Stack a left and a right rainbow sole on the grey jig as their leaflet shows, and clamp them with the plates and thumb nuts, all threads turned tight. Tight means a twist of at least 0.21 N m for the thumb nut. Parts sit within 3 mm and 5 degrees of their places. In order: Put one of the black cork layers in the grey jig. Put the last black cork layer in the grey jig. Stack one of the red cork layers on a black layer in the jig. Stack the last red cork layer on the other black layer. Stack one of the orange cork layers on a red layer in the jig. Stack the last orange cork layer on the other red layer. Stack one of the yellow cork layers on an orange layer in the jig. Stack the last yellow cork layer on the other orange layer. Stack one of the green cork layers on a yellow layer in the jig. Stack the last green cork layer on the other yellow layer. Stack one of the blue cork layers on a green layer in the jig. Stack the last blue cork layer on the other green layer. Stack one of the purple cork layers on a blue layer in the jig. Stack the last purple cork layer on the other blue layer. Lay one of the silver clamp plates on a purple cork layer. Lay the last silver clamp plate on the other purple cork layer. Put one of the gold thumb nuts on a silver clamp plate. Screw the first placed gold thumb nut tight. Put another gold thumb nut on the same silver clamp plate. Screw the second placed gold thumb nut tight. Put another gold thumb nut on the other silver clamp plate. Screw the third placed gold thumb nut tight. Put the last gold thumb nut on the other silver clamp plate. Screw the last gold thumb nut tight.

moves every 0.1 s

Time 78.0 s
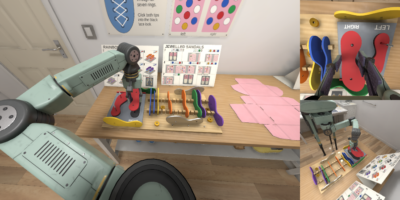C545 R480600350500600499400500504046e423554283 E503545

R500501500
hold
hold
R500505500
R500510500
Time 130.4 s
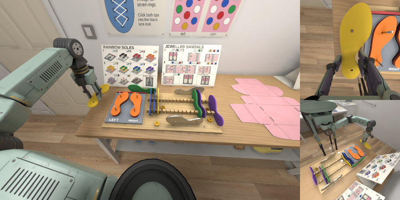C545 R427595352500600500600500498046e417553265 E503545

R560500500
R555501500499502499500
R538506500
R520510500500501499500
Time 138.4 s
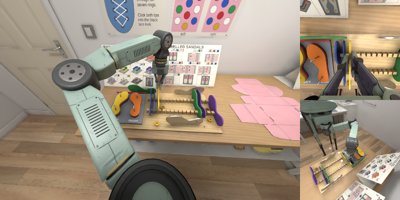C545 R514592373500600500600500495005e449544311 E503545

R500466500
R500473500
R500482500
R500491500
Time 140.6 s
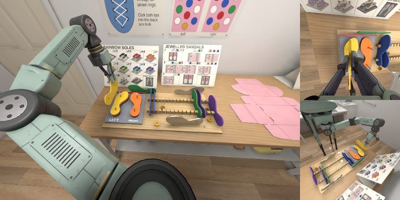C545 R443581371521598499598479495005e426551287 E503545

R438506498500500496500
R453522499500500497500e497506498
R471540499e493512494
R487549500500500500500e490520492
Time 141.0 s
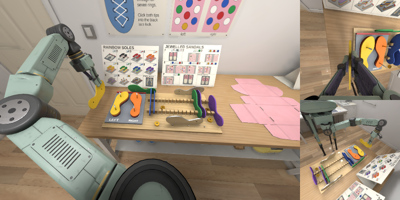C545 R423589371526597498597474495005e424555286 E503545

R496550500
R500539500
R501526500500500500530
R501512500
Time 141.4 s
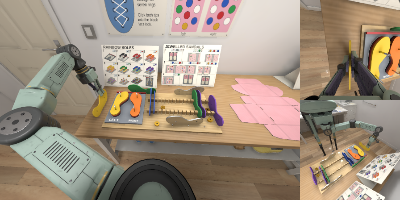C545 R422606371526597498596474494006e421563284 E503545

hold
R500500500
hold
hold
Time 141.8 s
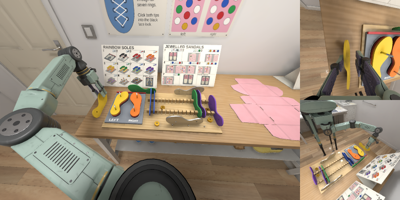C545 R422607371526597498596474495036e421564284 E503545

R499501501500500501528
R495507501500500505500
R491514501501500509500
R487520500501500513500
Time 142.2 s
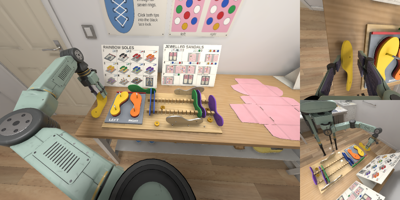C545 R420610371519598499598481494048e420564283 E503545

R486522498501500515500
R491518490501502513500
R498511479501504509500
R506503469501506505500
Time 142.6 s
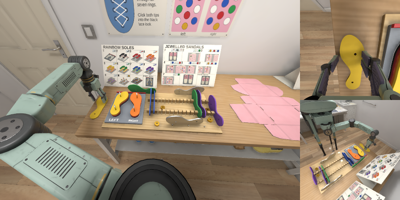C545 R416618367501600500600499492063e418563276 E503545

R511498463500507501500
R510497469499506500500
R508497477499504499500
R505498488
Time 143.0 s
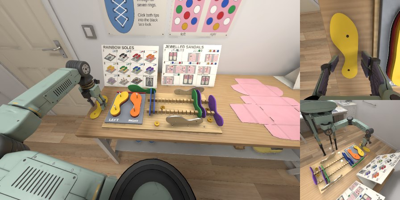C545 R420617355499600500599501484063e415561264 E503545

hold
R500500500
hold
hold
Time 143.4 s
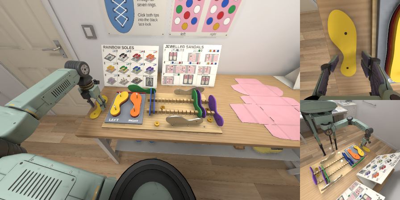C545 R421617353500600500599500483063e415561263 E503545

R499505500500499500500
R497509500500497500500
R498510500
R499508500
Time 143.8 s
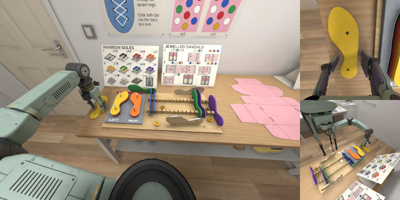C545 R420620353500600500599500486063e414562263 E503545

R500505500
hold
hold
R500500500500500500460
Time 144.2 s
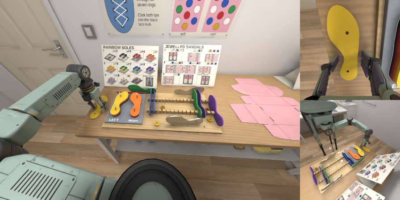C545 R420621353500600500599500486063e414563263 E503545

R500500500500500500460
R500500500500500500460
R500500500500500500460
R500500500500500500460
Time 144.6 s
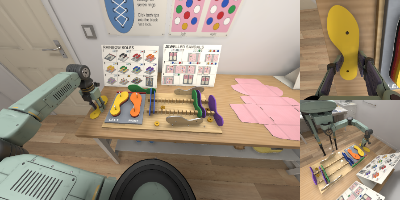C545 R420621353500600500599500486044e414563263 E503545

R500501500500500500490
R500501500500500500490
R500501500500500500490
hold
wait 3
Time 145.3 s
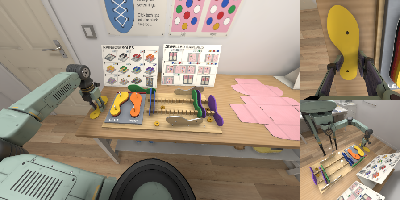C545 R420621353500600500599500486043e414563263 E503545

R500491500
R500479500
R500462500
R503450500
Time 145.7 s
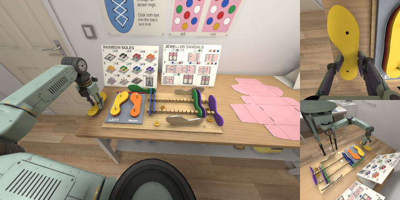C545 R420610353500600500599500486043e415559263 E503545

R514449499500499500500
R529458499
R545475499500498500500
R556491499500497500500
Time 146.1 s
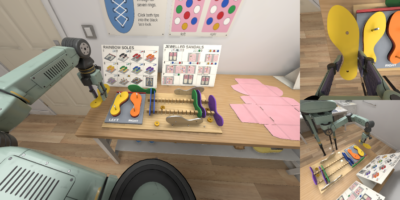C545 R434595352499600501599501488043e418549264 E503545

R561500499
R564501499499498499500
R563500499499497499500
R562500499500497499500
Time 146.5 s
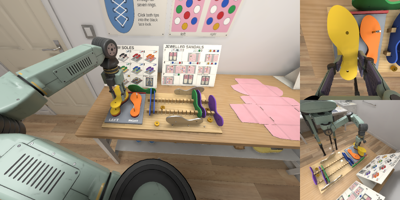C545 R461595352499600500600501492043e422545270 E503545

R558501499500498499500e506506526
R552501499500498499500e506510528
R536506500
R520509499
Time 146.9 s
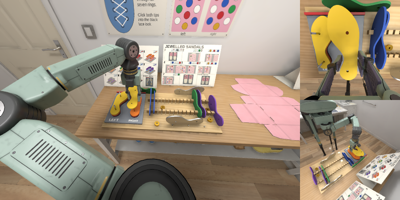C545 R480596351499600500600501494043e425546280 E503545

R507507499
hold
hold
hold
R500504501501499500500
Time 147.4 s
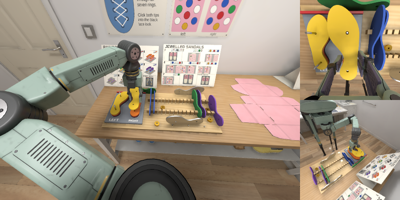C545 R481598351500600500600500494043e425546281 E503545

R500509501
R500511500
R500511500
R500512500
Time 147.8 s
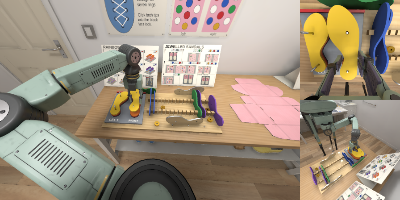C545 R481602351500600501600500495043e424548281 E503545

R500511500
R500506500
hold
hold
hold
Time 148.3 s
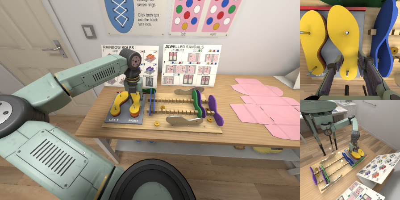C545 R481605351500600501600500495043e424549281 E503545

hold
R500506500
R500512500
R500515500
R500512500
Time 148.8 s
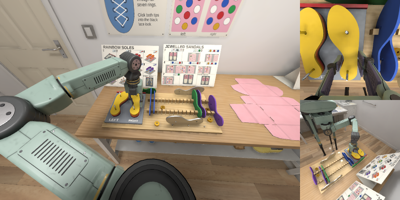C545 R481609351500600500600500495043e423551281 E503545

R500507500
hold
hold
R500501500500500500510
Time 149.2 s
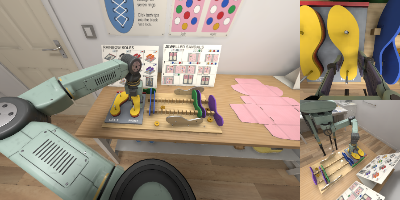C545 R481610352500600500600500495043e423552282 E503545

hold
R500501500
hold
hold
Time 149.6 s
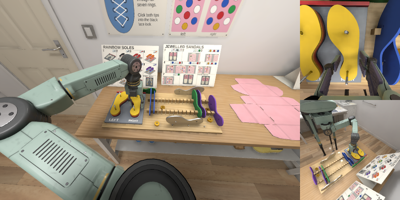C545 R481611352500600500600500495053e423552282 E503545

hold
R500490500
R500478500500499500500
R499464502500498500500
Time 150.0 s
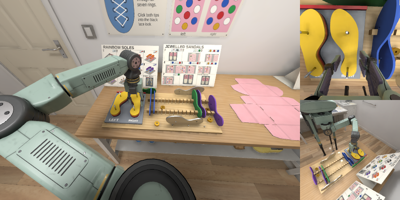C545 R481605352500600500600500496053e424550281 E503545

R499456505500494500460
R498463514500483500460e511482507
R497478523500473500460e510497518
R496491528500467500500e510502521
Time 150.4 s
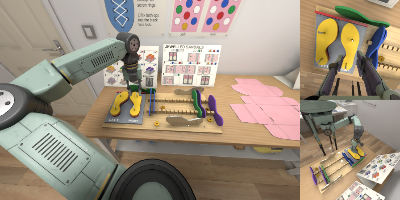C545 R480591359500600501597500524033e427544284 E503545

R495498529500466500500
R495500528500466500500
R496500528500466500500e511500518
R496500529501466500500e509507520
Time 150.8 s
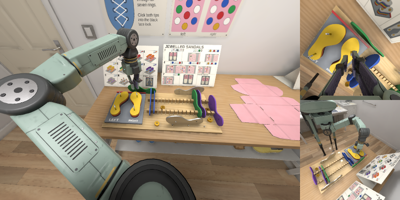C545 R478591369500600500577500563012e432543292 E503545

R496501529501466500500e511505520
R495500527500466501500
R495500527500467501500
R496503528501467500500
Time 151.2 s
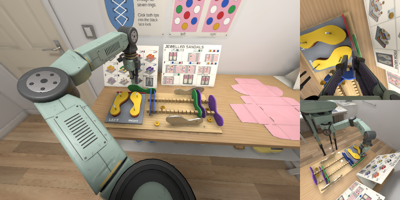C545 R476591383500600500532500595012e438544300 E503545

R496507526501469500500
R497511517501479500500
R499514509501490500500
R499510503501496500500
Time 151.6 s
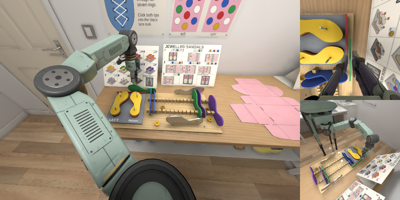C545 R475596389500600500505500600012e442545305 E503545

hold
hold
hold
hold
R500504500500501500500
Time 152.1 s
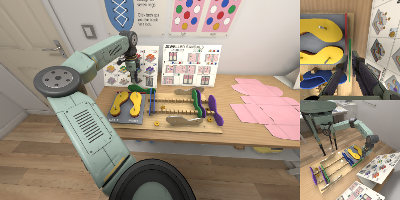C545 R475596389500600501505499600012e442545305 E503545

R500509500
R500513500
R499513500
R499513499
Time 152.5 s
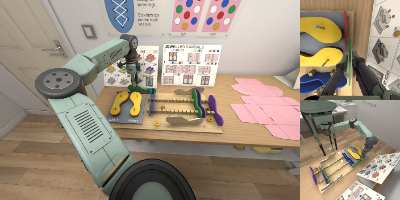C545 R475601389500600500506499600012e441547305 E503545

R500511500
R500506500
R500502500
hold
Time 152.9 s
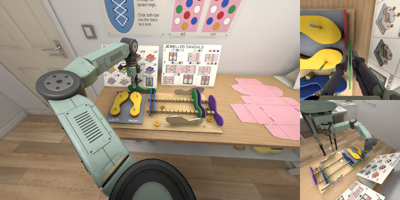C545 R474604389500600501506499600012e440548305 E503545

R500500500500500500488
hold
hold
hold
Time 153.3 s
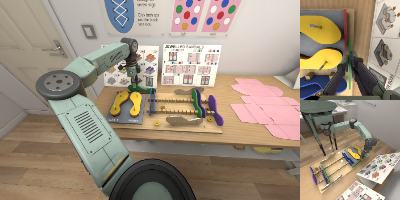C545 R474604389500600501506499600006e440548305 E503545

hold
hold
hold
hold
R500492500
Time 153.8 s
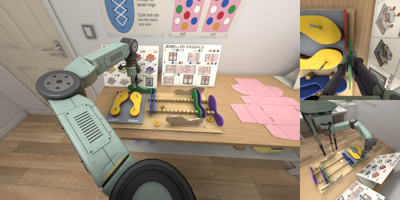C545 R474604389500600501506499600005e440548305 E503545

R500483500
R500473500
R500468500
R500465500
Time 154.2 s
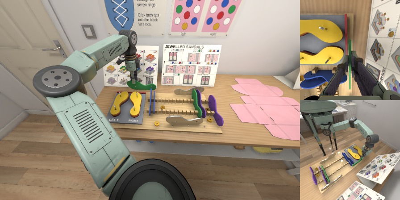C545 R474594389500600501506499600005e442544305 E503545

R501466500
R501472500
R500482500
R500492500
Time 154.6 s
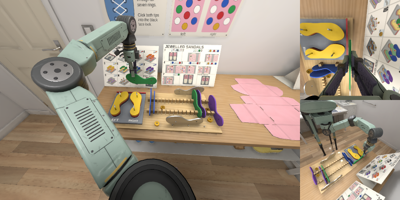C545 R475582389500600501506499600005e445539305 E503545

hold
R500500500
hold
hold
R500498500
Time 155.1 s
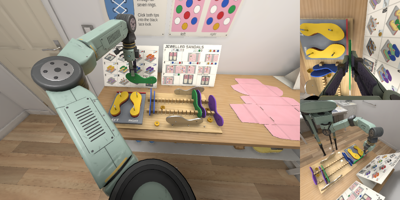C545 R475581389500600501506499600005e445539305 E503545

R499497500500501501500
R492498498499507501500
R482500495498514502500
R468500490497523503500
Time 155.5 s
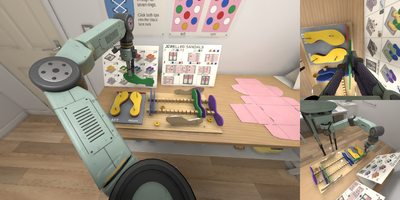C545 R469581387498600499520502598005e445539304 E503545

R458499487496530504500
R453499486495534505500
R453500486495536506500
R452500485495537506500
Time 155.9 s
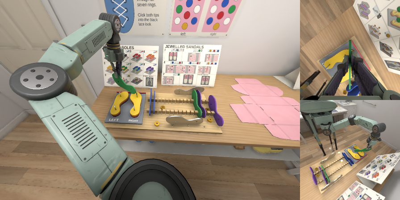C545 R449581381489599496565511575005e439540299 E503545

R453500486495536505500
R453500486495535505500
R453500486496536505500
R452501486496537505500
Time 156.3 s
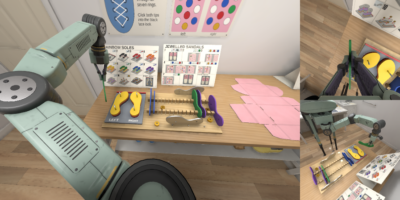C545 R429580375480598498593520531005e433541291 E503545

R453505487495535505500
R464521490496527505500
R475539493498519504500
R487550496499510502500
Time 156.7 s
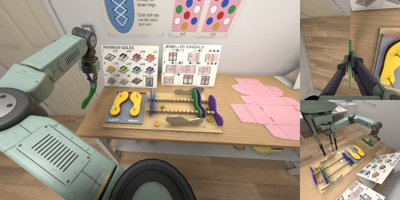C545 R415592371474596501596526496005e426546282 E503545

R496549499
R500540500
R500526500500501500530
R501513499
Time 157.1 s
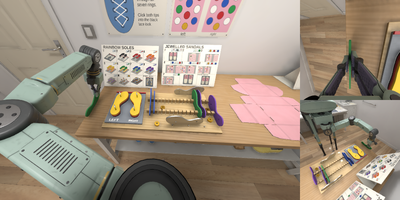C545 R415607371474596501596526494008e422553281 E503545

hold
R500500500
hold
hold
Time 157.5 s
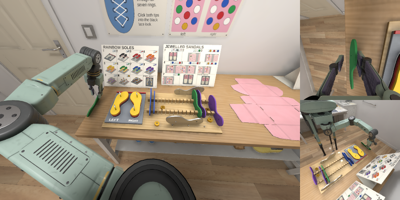C545 R415607371474596502596526494036e422554280 E503545

R501501500500500499528
R505507500500500495500
R509514500499500490500
R513520499499499486500
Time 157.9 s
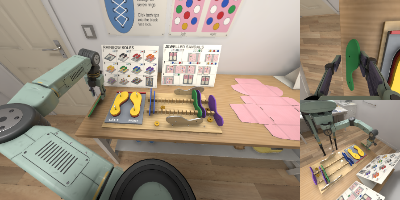C545 R417611371483599501598517494055e421556281 E503545

R515522497499499485500
R508518488500498488500e491520490
R499511478500496491500e489515479
R491503469500494495500
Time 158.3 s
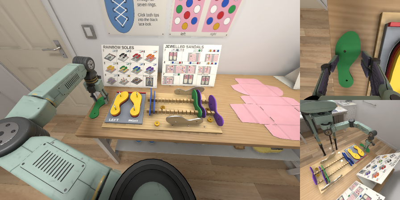C545 R420618365499600500600501499063e418564276 E503545

R486498464500493498500
R487497469500494500500
R491498478500496500500
R495499489499498500500
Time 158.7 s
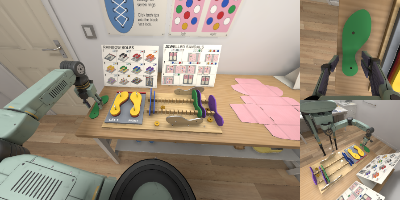C545 R415617353500600501600500506063e414563263 E503545

R498499496
R500500500
hold
hold
hold
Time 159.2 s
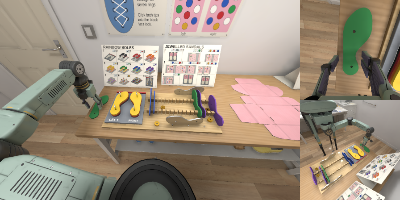C545 R415617353500600500600500507063e414563263 E503545

R501504501500503500500
R502508502500505500500
R502510502500504500500
R500509501
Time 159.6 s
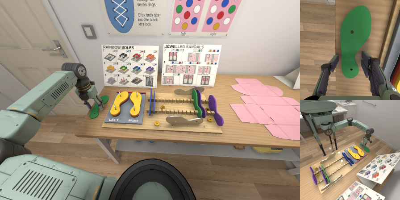C545 R415620353500600500600500501063e414565263 E503545

R499506500
hold
R500500499
R500500499500500500460
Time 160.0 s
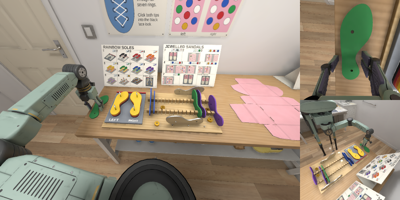C545 R415621353500600500600500502064e414565263 E503545

R500500500500500500460
R500500500500500500460
R500500500500500500460
R500500500500500500460
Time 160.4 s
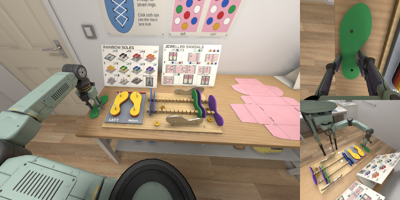C545 R415621353500600500600500501047e414565263 E503545

R500500500500500500460
R500500500500500500490
R500500500500500500490
R500500500500500500490
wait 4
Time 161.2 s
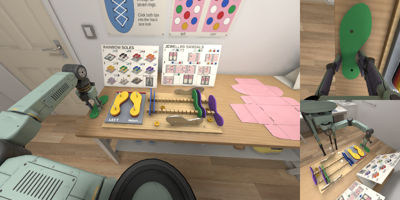C545 R415621353500600500600500501046e414565263 E503545

R500490500
R500478500
R500461500
R503450500
